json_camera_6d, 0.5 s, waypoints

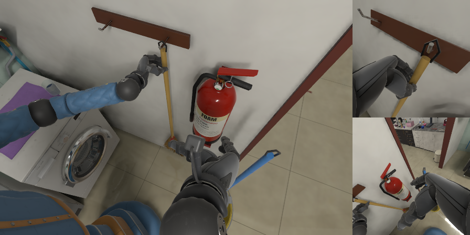R 51 58 433, -34 -30 89, 93 6 37, 96, tips 17 -13 122, 29 106 124, 6 107 125, -18 107 121. L -51 -202 812, 74 -11 66, 48 78 -40, 14, tips 15 -32 122, 25 -63 124, 6 -62 124, -14 -58 121. Camera 1944, -2 -45 -89
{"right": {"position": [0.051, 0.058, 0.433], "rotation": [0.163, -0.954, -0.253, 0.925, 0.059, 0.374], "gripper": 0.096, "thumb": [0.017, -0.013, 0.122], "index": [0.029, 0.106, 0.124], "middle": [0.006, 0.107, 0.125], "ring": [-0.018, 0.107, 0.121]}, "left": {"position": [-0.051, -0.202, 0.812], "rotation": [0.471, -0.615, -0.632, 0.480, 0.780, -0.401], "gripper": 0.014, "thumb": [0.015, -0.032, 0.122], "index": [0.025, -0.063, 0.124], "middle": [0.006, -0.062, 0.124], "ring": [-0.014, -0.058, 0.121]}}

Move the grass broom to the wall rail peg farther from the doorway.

{"right": {"position": [0.051, 0.059, 0.433], "rotation": [0.162, -0.953, -0.254, 0.926, 0.058, 0.373], "gripper": 0.096, "thumb": [0.017, -0.013, 0.122], "index": [0.029, 0.106, 0.124], "middle": [0.006, 0.107, 0.125], "ring": [-0.018, 0.107, 0.121]}, "left": {"position": [-0.068, -0.177, 0.781], "rotation": [0.469, -0.615, -0.634, 0.481, 0.780, -0.401], "gripper": 0.000, "thumb": [0.024, -0.065, 0.106], "index": [0.023, -0.041, 0.114], "middle": [0.006, -0.049, 0.118], "ring": [-0.014, -0.058, 0.121]}}
